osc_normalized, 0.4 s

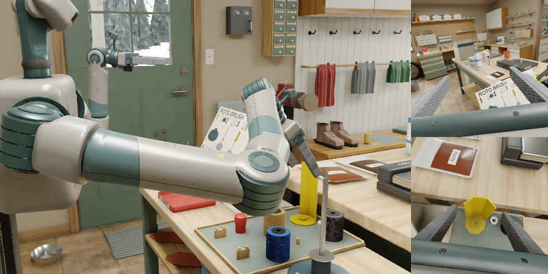R 730 -19 168, 57 12 -81, 22 -98 0, 96. L 418 523 440, 96 -28 -7, -28 -96 2, 128. Base. Camera 237 -1045 511, 20 95 -22, 98 -21 -1

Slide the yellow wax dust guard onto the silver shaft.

[0.105, 0.028, -0.155, 0.000, 0.000, 0.000, -0.50, 0.000, 0.000, 0.000, 0.000, 0.000, 0.000, -1.00, 0.000, 0.000, 0.000]
